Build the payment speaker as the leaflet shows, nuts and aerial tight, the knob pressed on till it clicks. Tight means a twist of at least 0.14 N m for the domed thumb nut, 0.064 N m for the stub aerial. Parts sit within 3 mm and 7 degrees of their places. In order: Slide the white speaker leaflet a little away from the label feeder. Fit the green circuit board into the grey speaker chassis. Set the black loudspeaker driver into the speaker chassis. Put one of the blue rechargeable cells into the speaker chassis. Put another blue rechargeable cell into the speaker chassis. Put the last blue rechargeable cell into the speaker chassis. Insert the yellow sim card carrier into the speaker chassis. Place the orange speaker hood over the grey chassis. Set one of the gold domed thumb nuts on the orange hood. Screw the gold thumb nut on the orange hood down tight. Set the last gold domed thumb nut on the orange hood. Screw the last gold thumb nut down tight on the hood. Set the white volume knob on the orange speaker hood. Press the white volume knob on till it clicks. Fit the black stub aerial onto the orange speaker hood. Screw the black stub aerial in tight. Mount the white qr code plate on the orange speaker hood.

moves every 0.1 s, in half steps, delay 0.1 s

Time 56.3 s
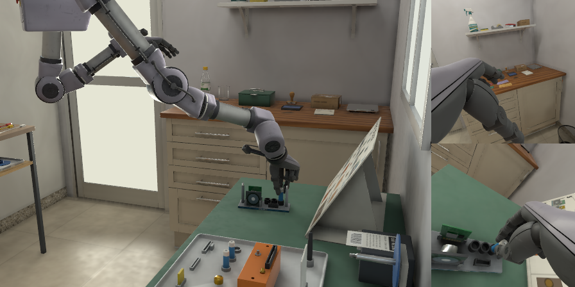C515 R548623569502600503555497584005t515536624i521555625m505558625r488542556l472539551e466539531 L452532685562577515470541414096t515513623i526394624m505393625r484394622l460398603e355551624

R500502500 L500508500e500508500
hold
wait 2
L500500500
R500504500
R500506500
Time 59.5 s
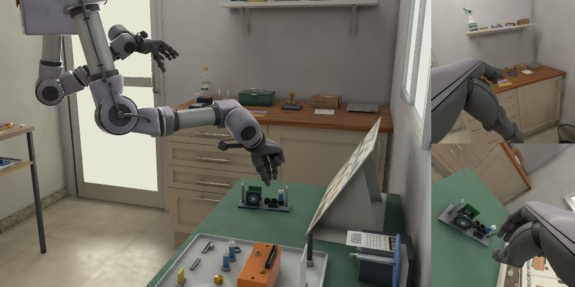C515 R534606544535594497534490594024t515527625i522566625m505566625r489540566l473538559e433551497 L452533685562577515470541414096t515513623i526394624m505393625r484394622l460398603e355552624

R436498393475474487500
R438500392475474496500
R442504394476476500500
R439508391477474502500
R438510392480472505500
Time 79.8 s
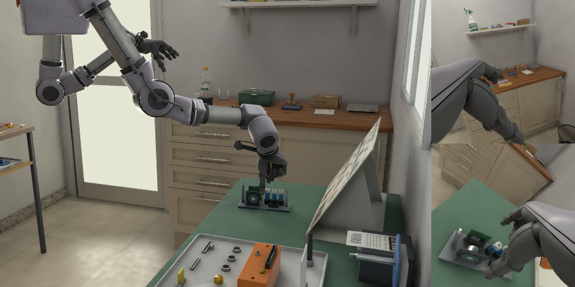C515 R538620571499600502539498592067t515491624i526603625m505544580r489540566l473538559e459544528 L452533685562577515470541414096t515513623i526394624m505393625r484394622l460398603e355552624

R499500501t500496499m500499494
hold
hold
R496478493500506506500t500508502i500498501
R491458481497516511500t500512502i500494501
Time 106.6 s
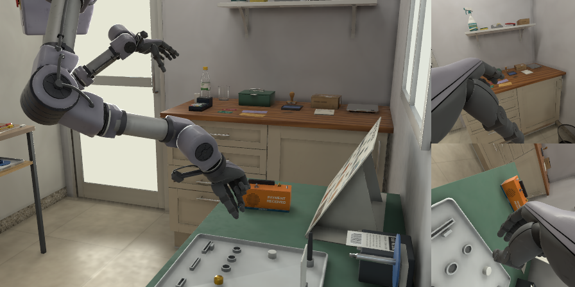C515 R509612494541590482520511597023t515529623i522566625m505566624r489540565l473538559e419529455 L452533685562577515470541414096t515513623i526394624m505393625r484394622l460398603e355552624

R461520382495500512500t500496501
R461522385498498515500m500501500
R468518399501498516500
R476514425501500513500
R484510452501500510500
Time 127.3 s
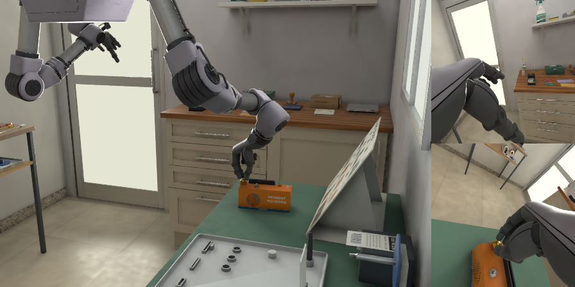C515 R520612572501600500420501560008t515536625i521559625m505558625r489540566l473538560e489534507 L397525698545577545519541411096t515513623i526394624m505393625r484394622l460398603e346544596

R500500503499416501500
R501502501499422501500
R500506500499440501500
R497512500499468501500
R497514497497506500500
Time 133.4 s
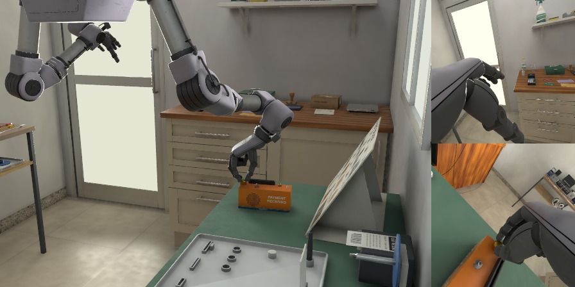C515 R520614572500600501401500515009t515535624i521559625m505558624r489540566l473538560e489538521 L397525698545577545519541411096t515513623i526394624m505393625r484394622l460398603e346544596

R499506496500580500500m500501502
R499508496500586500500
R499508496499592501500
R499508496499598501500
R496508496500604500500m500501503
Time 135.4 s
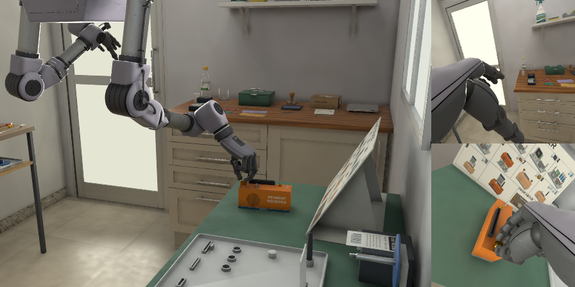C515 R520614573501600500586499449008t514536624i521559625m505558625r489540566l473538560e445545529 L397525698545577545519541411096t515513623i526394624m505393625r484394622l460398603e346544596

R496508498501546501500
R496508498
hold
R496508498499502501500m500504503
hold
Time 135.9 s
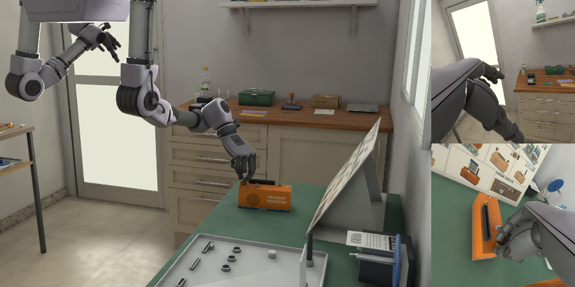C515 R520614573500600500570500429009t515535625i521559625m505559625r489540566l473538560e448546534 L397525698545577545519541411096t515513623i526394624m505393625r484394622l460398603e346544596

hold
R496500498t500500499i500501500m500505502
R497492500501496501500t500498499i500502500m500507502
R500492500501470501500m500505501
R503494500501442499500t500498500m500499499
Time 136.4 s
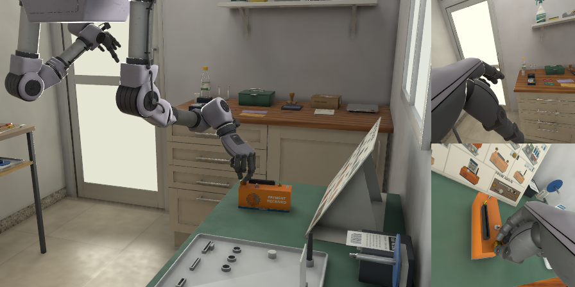C515 R520613573500600500573500431013t515534624i522560625m505564627r489540566l473538560e446545532 L397525698545577545519541411096t515513623i526394624m505393625r484394622l460398603e346544596

R499498499501428499500m500496498
R496500498501420501500t500501500i500498500m500494498
R499500499501410501500t500502500
R500500497501408499500t501508498i500495499m500495498r500500498l500500498
R500500497501402499500t500501500i500499500m500499500r500501500l500500499
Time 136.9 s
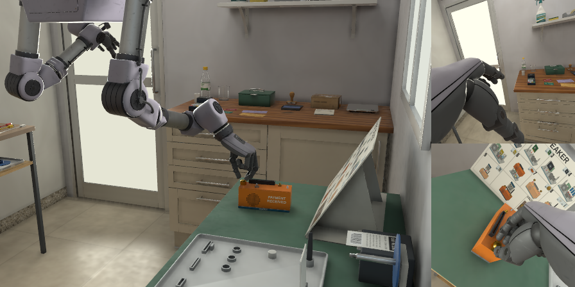C515 R520613573499600499600501498009t515535624i521559625m505558625r489540566l473538560e442541514 L397525698545577545519541411096t515513623i526394624m505393625r484394622l460398603e346544596

R499500499503398500500t500503499i500497499m500498499r500500499
R501498499503398500500t499497501i500502500m500502501r500500501l500500501
R501498499503396500500
R501498499501396501500
R501498499501400501500
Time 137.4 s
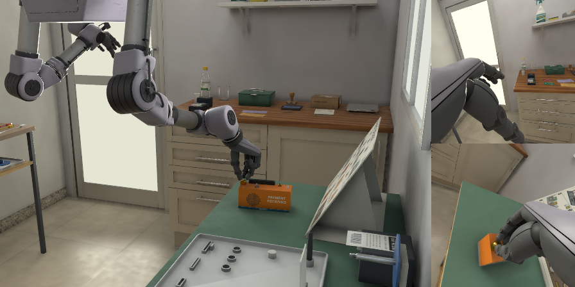C515 R519613572500600499560501580008t515536624i521558625m505558625r489540566l473538559e458535495 L397525698545577545519541411096t515513623i526394624m505393625r484394622l460398603e346544596

R501498499501396501500
R501498499501392501500
R503496500501392504500
R501496501501396504500
R501498501500398503500
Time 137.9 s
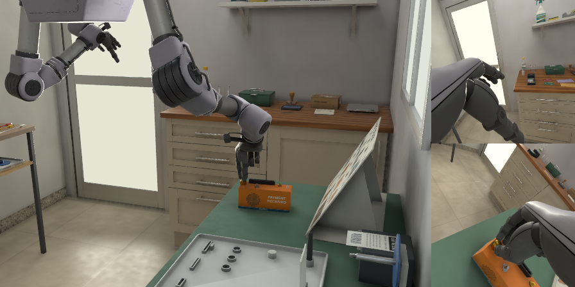C515 R520613572501600499466501594009t515535624i521559625m505559625r489540566l473538559e484530496 L397525698545577545519541411096t515513623i526394624m505393625r484394622l460398603e346544596

R501498501500402503500
R501498501500406503500
R501498501500412503500
R501500501497418503500
R501502501497424503500
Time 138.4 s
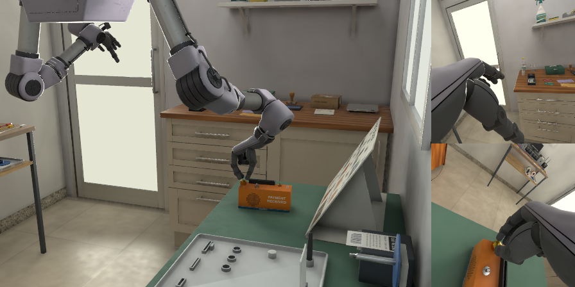C515 R520613572501600501406500535009t515535624i521559625m505559625r489540566l473538559e489537517 L397525698545577545519541411096t515513623i526394624m505393625r484394622l460398603e346544596

R499508501499448501500
R497514500
R497512497497516500500
R500508497497550500500
R499508496499574499500t501502500
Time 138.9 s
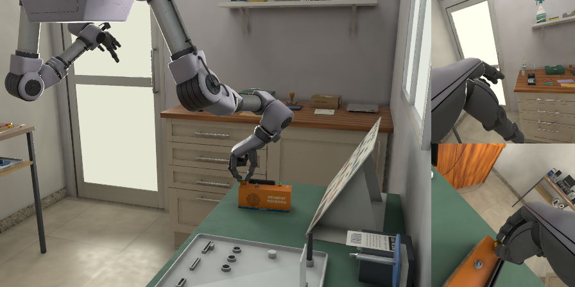C515 R520614572500600501401500516009t515535624i521559625m505558624r489540566l473538559e489538520 L397525698545577545519541411096t515513623i526394624m505393625r484394622l460398603e346544596

R499508496499582499500t501507498i500497499m500498500r500500498l500500499
R499508496499588501500r500500497l500500498
R499508496499592501500r500500497l500500497
R499508496500598500500r500500497
R496508496500602500500r500501498l500501498
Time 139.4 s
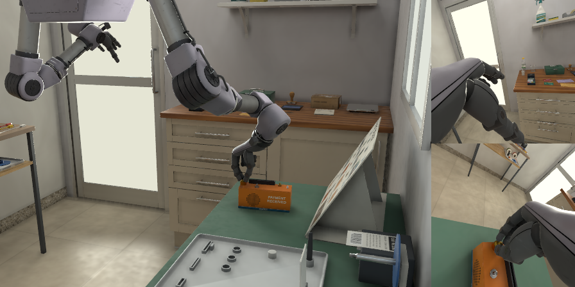C515 R520615572500600500443500582006t515537624i521557624m505558624r489540563l473538557e485532499 L397525698545577545519541411096t515513623i526394624m505393625r484394622l460398603e345544596

R496508496500606500500t501507499
R497508497499608501500t501507498i500498499m500497499r500501499l500501499
R496508498499606501500t501508497i500497499m500496499r500500498l500500499
R496508498500602500500t501508497r500500498l500500498
R494508500500598500500t501509497i500496499m500495499r500501498l500501498
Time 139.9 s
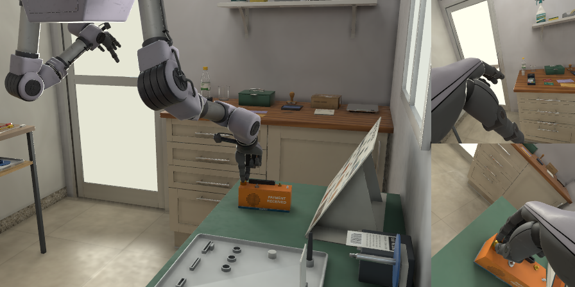C515 R520614572500600500536500593003t516540623i521557624m505558624r488541560l473539555e461534494 L397525698545577545519541411096t515513623i526394624m505393625r484394622l460398603e346544596

R496508501500596500500t501509497r500501498l500501498
R496508501500596500500t501510496i500495498m500495498r500501498l500501498
R496508501500600500500t501509497i500496499r500501498
R496508501500604500500t501508497i500497499m500496498r500501498
R497508503500602500500t501507498m500496499l500501499
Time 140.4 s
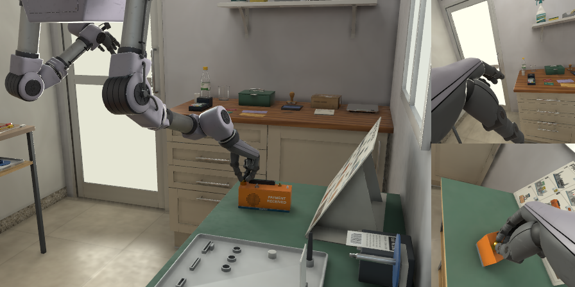C515 R520614573500600500595500530003t515540623i521557624m505558624r488543557l472540552e443541510 L397525698545577545519541411096t515513623i526394624m505393625r484394622l460398603e346544596

R499508501500598500500t501506498m500497499
R499508501500592500500i500498499
R499508501499590501500t501506498
R499506501500582503500
R499506501500568500500t501507498
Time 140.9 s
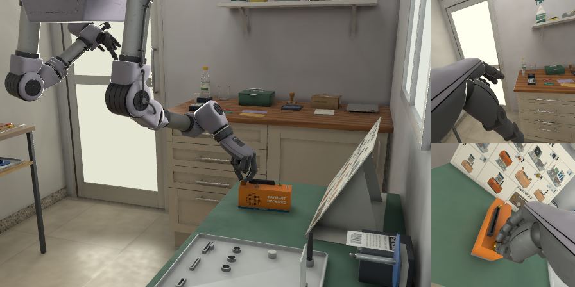C515 R520615573500600500585500447003t515540623i521557624m505558624r488543556l472541551e445545530 L397525698545577545519541411096t515513623i526394624m505393625r484394622l460398603e346544596

R499506501500540500500t501508497i500497499m500496499
R499506501500516500500
hold
Ri500497499
R500504500
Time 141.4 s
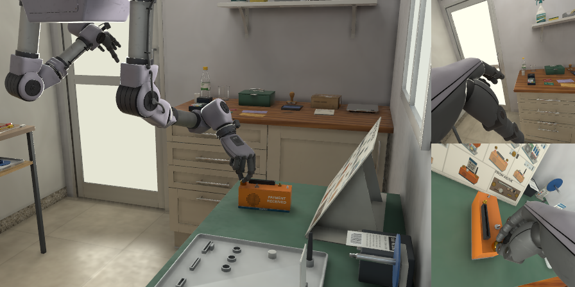C515 R520614573500600500569499428003t514540623i521556624m505558624r488543556l472541551e448546534 L397525698545577545519541411096t515513623i526394624m505393625r484394622l460398603e346544596

R501496501t501504499i500499500m500497499r500499502l500499502
R501488501501494501500t501498501i500502501m500500501r500499505l500499504
R501490501501468501500t500492502i500505502m500503501r500497509l501498507
R500496500500440500500l500499505
R499500499500424500500t500495501r500499505l500499504
R499500499501416499500t500500501i500499500m500499500l500499502
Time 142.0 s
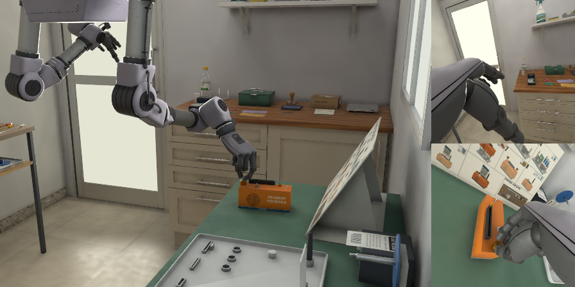C515 R520613573499600499588500452011t515534624i522560626m505560625r489540565l473539558e443544525 L397525698545577545519541411096t515513623i526394624m505393625r484394622l460398603e346544596

R499500499501410499500t500501500
R499500499501406499500
R500500500503402500500
R500498497503396500500
R500498497503400500500
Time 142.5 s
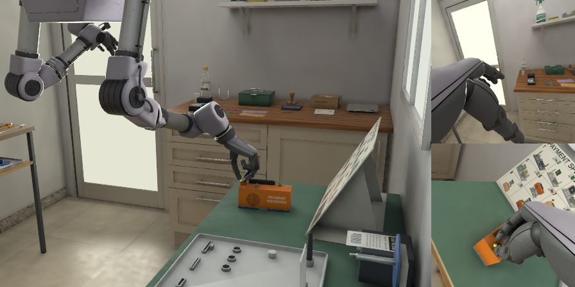C515 R519613573500600499593501536009t515535624i521559626m505559625r489540566l473538559e446539505 L397525698545577545519541411096t515513623i526394624m505393625r484394622l460398603e346544596

R501498499501400501500
R501498499501402501500
R501498499501398501500
R501498499501398501500
R501498499501392501500
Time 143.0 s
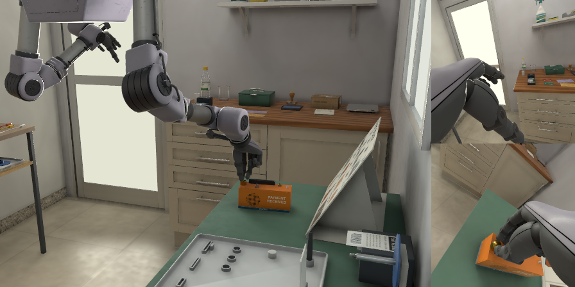C515 R519613572501600499525501597009t515535624i521559626m505559625r489540566l473538559e470532492 L397525698545577545519541411096t515513623i526394624m505393625r484394622l460398603e346544596

R503498500501394501500
R501498501501394504500
R501496501501396504500
R501496501500400503500
R501498501500406503500
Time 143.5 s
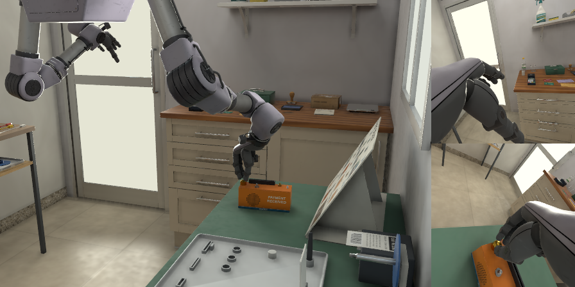C515 R520613572501600500434501575009t515535624i521559626m505559625r489540566l473538559e488533504 L397525698545577545519541411096t515513623i526394624m505393625r484394622l460398603e346544596

R501500501500414503500
R501500501499418501500
R500502500497426500500
R499508501496448501500
R497514500
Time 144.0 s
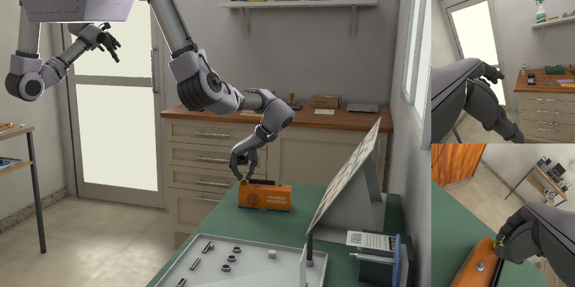C515 R520613572501600501401500510009t515535624i521559626m505559625r489540566l473538559e488539524 L397525698545577545519541411096t515513623i526394624m505393625r484394622l460398603e346544596

R499512499499516501500
R500508497500550500500
R500508497499574499500t500501500
R499506496499584499500m500501502
R499506496500590500500
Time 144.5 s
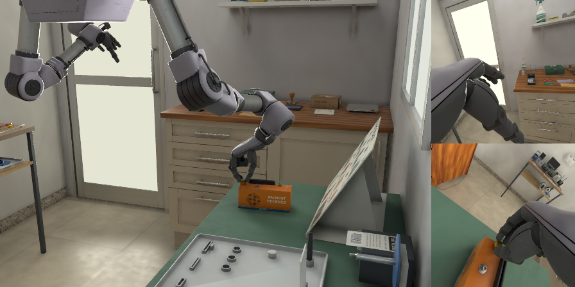C515 R520615572500600500410500543009t515535624i521559626m505558624r489540566l473538559e489536512 L397525698545577545519541411096t515513623i526394624m505393625r484394622l460398603e345544596

R499508496500594500500
R499508496499600501500m500501502
R497508497499602501500t500501500
R497508497500604500500m500501503
R497508497500608500500t500502500
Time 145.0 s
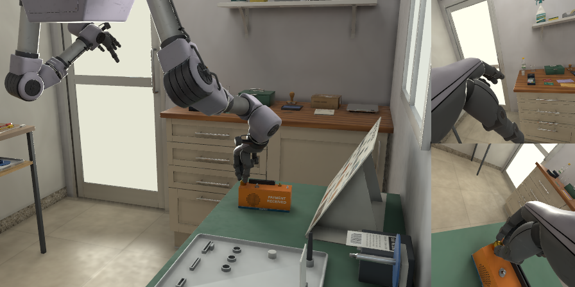C515 R520615573500600500478500597009t515535625i521559626m505558624r489540566l473538559e478531494 L397525698545577545519541411096t515513623i526394624m505393625r484394622l460398603e346544596

R496508496500606500500m500502503
R494510497499600501500
R494510497499600501500m500503502
R496510498499598501500m500504502
R494510500500598500500t500502499
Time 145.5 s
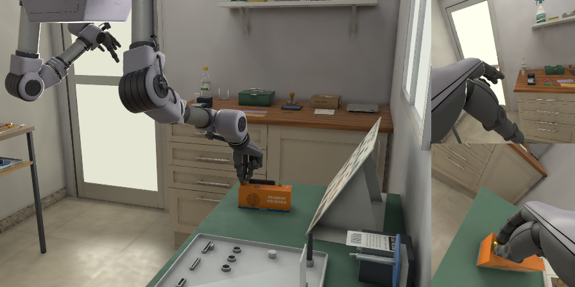C515 R520614573500600500566500575008t515535625i521559626m505557625r489540566l473538559e452537499 L397525698545577545519541411096t515513623i526394624m505393625r484394622l460398603e346544596

R494510500500602500500
R496510501499602501500m500504503
R497510500499602501500
R497510500500600500500m500504503
R497510500500594500500t501501500m500505503
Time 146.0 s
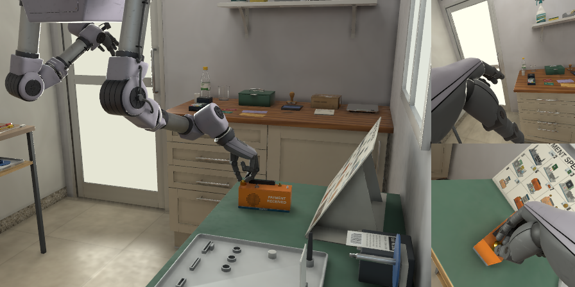C515 R520614573500600500600500493007t515536624i521559626m505557625r489540566l473538559e442543519 L397525698545577545519541411096t515513623i526394624m505393625r484394622l460398603e346544596

R497510500501586501500
R497510500500582503500t501500500
R497510500499572501500
R496508501500542500500m500506503
hold
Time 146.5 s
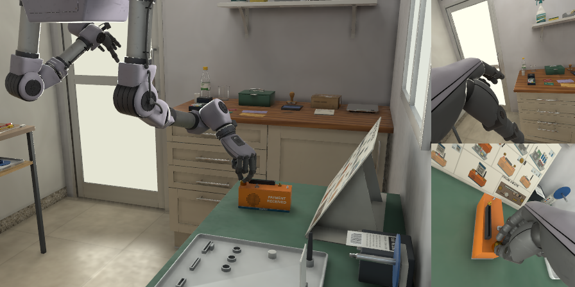C515 R520614573501600499571499429008t515536624i521559626m505558625r489540566l473538559e448546534 L397525698545577545519541411096t515513623i526394624m505393625r484394622l460398603e346544596

R496510498m500505502
Rm500505502
R496506498t500498500i500501500m500507502
R497498500t499497500i500502500m500508502
R499490499501494501500
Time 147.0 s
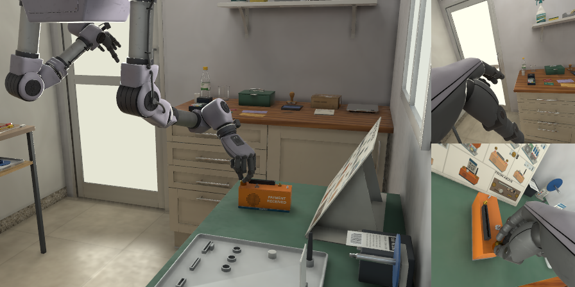C515 R520614573500600500569500428012t515534624i522560626m505563627r489540566l473538559e448546534 L397525698545577545519541411096t515513623i526394624m505393625r484394622l460398603e346544596

R500490500501468501500m500500499
R500496500500442500500m500496499
R499500499500424500500m500495499
R500500500500416500500t500502500i500498500
R500500500501412499500t500501500m500498499
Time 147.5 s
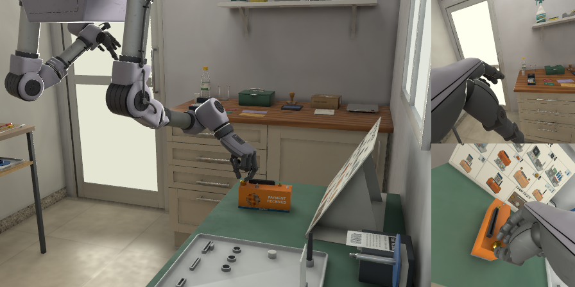C515 R520613573499600499596500473013t515533624i522560626m505561626r489540566l473538559e442544522 L397525698545577545519541411096t515513623i526394624m505393625r484394622l460398603e346544596

R499500499503404500500t501507498i500495498m500496498r500500499l500500499
R499500496503400500500t500501500i500499500m500498500r500499500l500500501
R500498497503398500500t501504499i500498499m500498499r500500499l500500499
R501498499503400500500t501509497i500495498m500496498r500500497l500500498
R501498499503400500500t500499500i500501500m500500501r500500501l500500501
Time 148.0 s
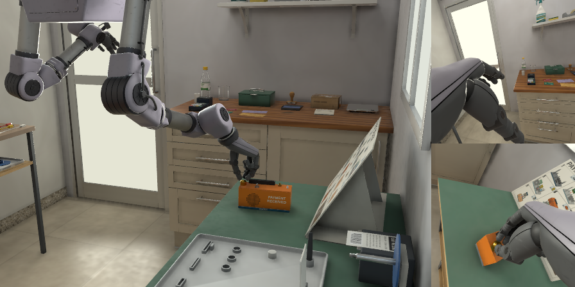C515 R519613573500600499580501561002t516540623i521555624m505557624r489540565l473538558e449538501 L397525698545577545519541411096t515513623i526394624m505393625r484394622l460398603e346544596

R501498499500400500500t499496501m500502501r500500501l500500501
R501498499501400501500t499494502r500500502
R500498500501396501500m500501500
R501498499501394501500
R501498501501394504500
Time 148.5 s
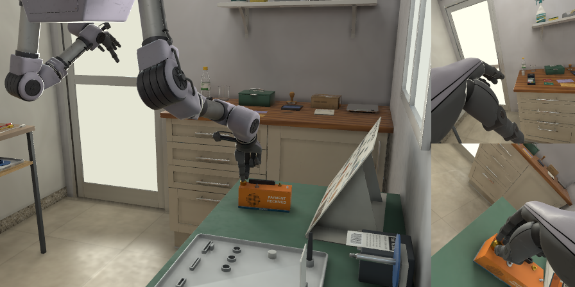C515 R519613572502600499497501600008t515535624i521558625m505559625r489540566l473538559e475531492 L397525698545577545519541411096t515513623i526394624m505393625r484394622l460398603e346544596

R503498500501392504500
R504496502500398503500
R501498501500402503500
R501498501500408503500
R501498501500410503500
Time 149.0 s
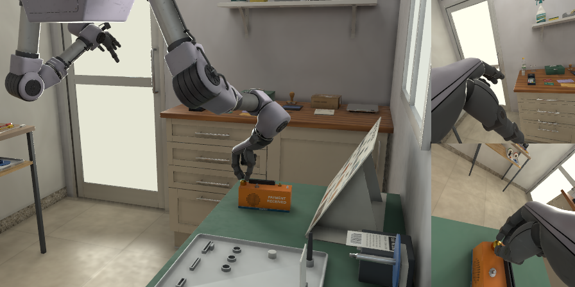C515 R520613572501600501417501556008t515535624i521558625m505559625r489540566l473538559e489534508 L397525698545577545519541411096t515513623i526394624m505393625r484394622l460398603e346544596

R501500501499418501500
R500502503499424501500
R499508501497448503500
R497514500
R497512497497518500500
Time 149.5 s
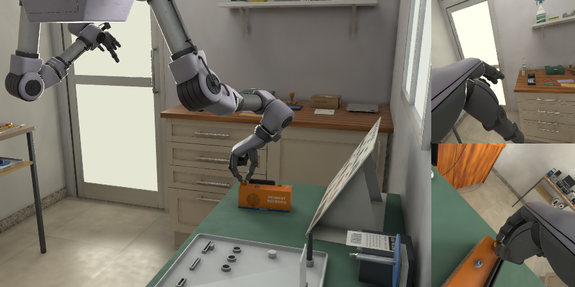C515 R520615572499600501400499505008t515535624i521558625m505558624r489540566l473538559e488539525 L397525698545577545519541411096t515513623i526394624m505393625r484394622l460398603e346544596

R499508496499552499500
R499508496499572499500t501502500m500501501
R499506496499582501500t501507498i500498499m500499500r500500498l500500499
R499506496499588501500r500500497l500500498
R497508497500592500500m500498500r500500497l500500497
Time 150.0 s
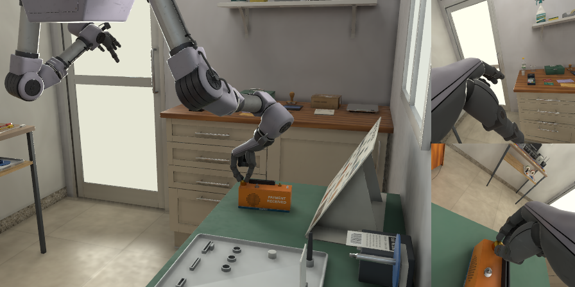C515 R520615572500600500423500564007t515537624i521558624m505559624r489540564l473538558e488534508 L397525698545577545519541411096t515513623i526394624m505393625r484394622l460398603e345544596

R497508497500600500500r500501497
R497506497499602501500l500501498
R497508497499604501500
R496508498500604500500t501506499i500498500
R494508497500604500500t501506498
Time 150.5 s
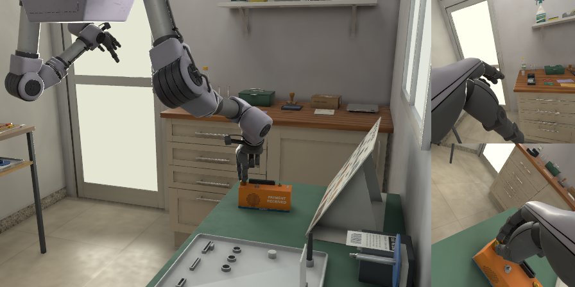C515 R520615572500600500507500600005t515538623i521558624m505558624r489541562l473539555e473532493 L397525698545577545519541411096t515513623i526394624m505393625r484394622l460398603e346544596

R496508498500602500500r500500499
R496508498500598500500t500504499
R494508500500596500500
R496508501500598500500
R496508501499602501500
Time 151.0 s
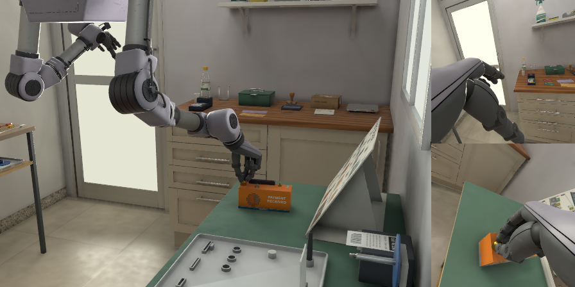C515 R520615573500600500583500556004t515539623i521557625m505558624r488541561l473539555e448538502 L397525698545577545519541411096t515513623i526394624m505393625r484394622l460398603e346544596

R496508501499604501500l500500499
R499508501499600499500
R499508501499598499500r500500499l500500499
R499508501500594500500r500501498l500501499
R499508501500590500500r500501498l500501498
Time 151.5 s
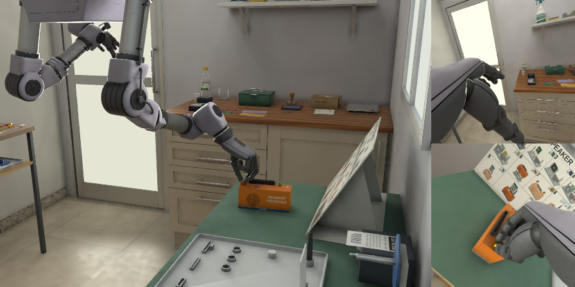C515 R520615573500600500595500469004t514539623i521556625m505558624r488541560l473539554e443544523 L397525698545577545519541411096t515513623i526394624m505393625r484394622l460398603e346544596

R499508501500582500500t501503499m500499500
R499506501500574500500t501502499i500500499
R499506501501546501500i500501500
Rt501503499i500499500l500500501
R497506500499504501500t502505499i500498500m500497500
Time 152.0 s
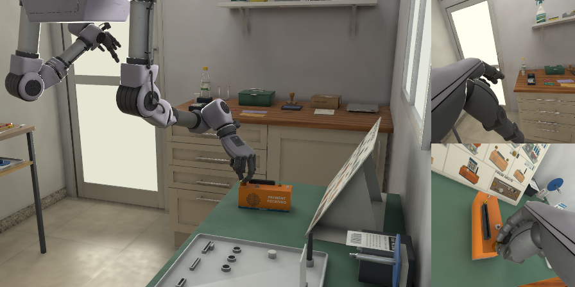C515 R520615573500600500569500427004t514539623i521557624m505558624r488542558l472540553e448546534 L397525698545577545519541411096t515513623i526394624m505393625r484394622l460398603e346544596

hold
Rt501503499i500499499m500498499r500500501
R497506500t501503499m500498499l500499500
R499498501t501501500i500501500m500499500r500499502l500499502
R500488500503496500500t500497501i500502501m500501501r500499504l500499504
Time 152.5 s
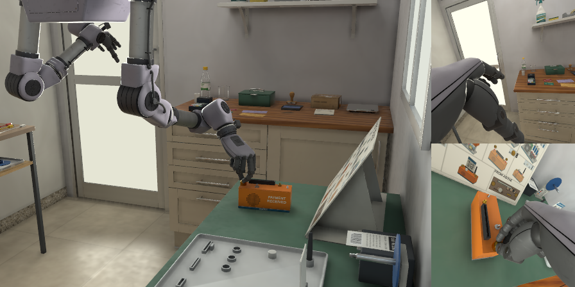C515 R520614573500600499568500427002t515540623i521556624m505558624r488542560l473539554e448546534 L397525698545577545519541411096t515513623i526394624m505393625r484394622l460398603e346544596

R501490501503470500500t500493502i500504502m500502501r500498506l500499505
R500496500500442500500i500503501r500499505l500499504
R499500499500426500500i500502500
R499500499500416500500t500501500i500499500m500499500
R499500499501410499500t500501500
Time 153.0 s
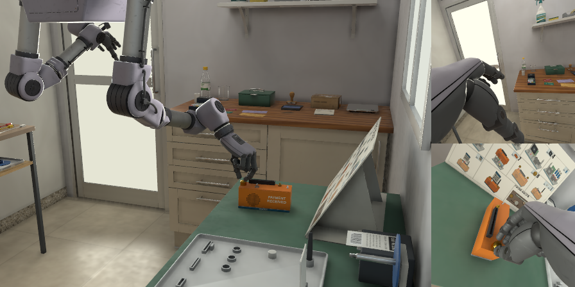C515 R520613573499600499596501471011t515534625i522560625m505560625r489540566l473538559e443544522 L397525698545577545519541411096t515513623i526394624m505393625r484394622l460398603e346544596

R499500499501406499500
R500500497503402500500
R501498499503398500500
R501498499503398500500
R501498499501400501500
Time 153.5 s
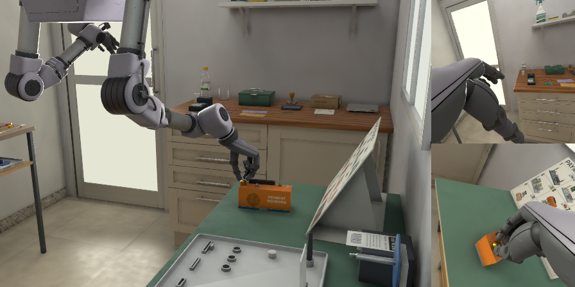C515 R519613573500600499581501559009t515535625i521559626m505559625r489540566l473538559e449538502 L397525698545577545519541411096t515513623i526394624m505393625r484394622l460398603e346544596

R501498499500400500500
R501498499503398500500
R501498499501396501500
R501498499500394503500
R501498501501394504500
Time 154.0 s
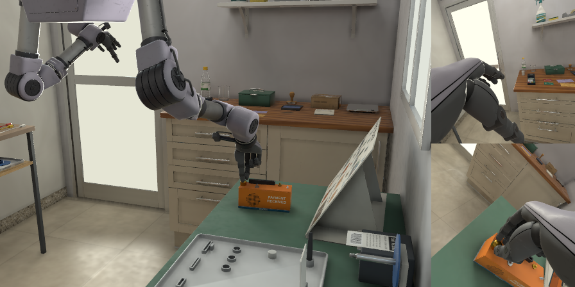C515 R520613572501600499498501600009t515535625i521559626m505559625r489540566l473538559e475531492 L397525698545577545519541411096t515513623i526394624m505393625r484394622l460398603e346544596

R501496501501394504500
R503496500501396501500
R501498501501402501500
R500498500500404503500
R501498501498410504500
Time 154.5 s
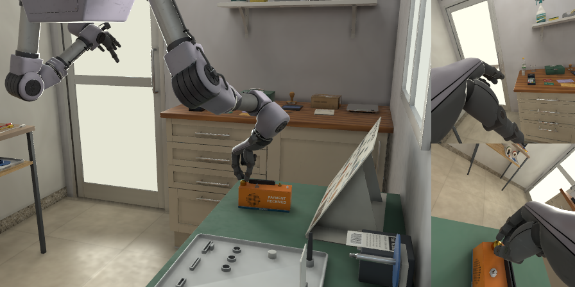C515 R520613572502600501418501558009t515535625i521559626m505559625r489540566l473538559e489534508 L397525698545577545519541411096t515513623i526394624m505393625r484394622l460398603e346544596

R501500501497416503500
R501502501499424501500
R500508500499446501500
R499514499497474500500
R497512500497512500500
